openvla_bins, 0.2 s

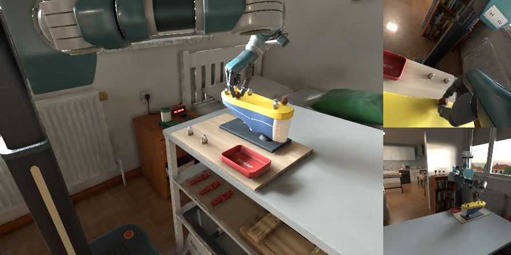R 156 -117 744, 3 89 46, -96 15 -24, 5, tips 16 32 124, 16 60 126, 6 45 63, -10 43 56, -22 42 51. Base. Camera 397, -4 -89 -45

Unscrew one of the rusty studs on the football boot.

128 128 128 127 105 116 11 128 119 130 126 139 131 128 128 128 128 128 128 128 128 128 128 128 128
